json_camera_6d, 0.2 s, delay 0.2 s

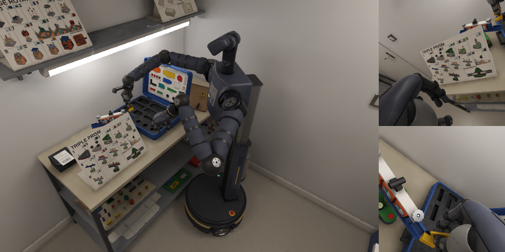R -416 -148 1655, 22 81 54, -65 -29 70, 0, tips 15 39 124, 24 53 125, 6 54 125, -10 43 56, -22 42 51. L -139 18 1232, -2 77 64, 99 11 -11, 21, tips 15 -29 125, 24 -65 125, 7 -65 125, -10 -41 66, -21 -39 60. Base. Camera 1192, 2 -77 -64
{"right": {"position": [-0.416, -0.148, 1.655], "rotation": [-0.725, 0.507, -0.466, -0.654, -0.294, 0.697], "gripper": 0.000, "thumb": [0.015, 0.039, 0.124], "index": [0.024, 0.053, 0.125], "middle": [0.006, 0.054, 0.125], "ring": [-0.010, 0.043, 0.056], "little": [-0.022, 0.042, 0.051]}, "left": {"position": [-0.139, 0.018, 1.232], "rotation": [0.158, -0.628, 0.762, 0.987, 0.114, -0.111], "gripper": 0.021, "thumb": [0.015, -0.029, 0.125], "index": [0.024, -0.065, 0.125], "middle": [0.007, -0.065, 0.125], "ring": [-0.010, -0.041, 0.066], "little": [-0.021, -0.039, 0.060]}, "base": [0.000, 0.000, 0.000]}

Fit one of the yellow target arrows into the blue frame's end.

{"right": {"position": [-0.422, -0.127, 1.669], "rotation": [-0.867, 0.352, -0.353, -0.497, -0.551, 0.670], "gripper": 0.000, "thumb": [0.017, 0.053, 0.119], "index": [0.022, 0.045, 0.122], "middle": [0.005, 0.048, 0.122], "ring": [-0.011, 0.042, 0.056], "little": [-0.022, 0.042, 0.051]}, "left": {"position": [-0.139, 0.018, 1.233], "rotation": [0.158, -0.628, 0.762, 0.987, 0.114, -0.111], "gripper": 0.022, "thumb": [0.015, -0.028, 0.125], "index": [0.024, -0.066, 0.126], "middle": [0.007, -0.065, 0.125], "ring": [-0.010, -0.041, 0.066], "little": [-0.022, -0.039, 0.059]}, "base": [0.000, 0.000, 0.000]}
